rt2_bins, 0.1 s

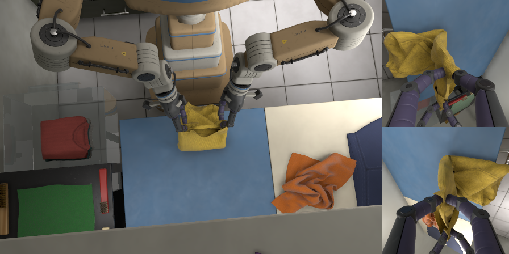R 465 -63 978, 48 26 -84, -88 14 -46, 1, tips 0 -11 146, 0 6 145. L 465 58 978, 48 -26 -84, 87 14 46, 0, tips 0 11 145, 0 -6 143. Base. Camera 598 -57 1972, -12 1 -99, 9 100 0

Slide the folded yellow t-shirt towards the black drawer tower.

0 120 127 121 128 122 126 255 128 128 128 128 128 128 120 128 121 128 123 130 255 128 128 128 128 128 128 128 128 128
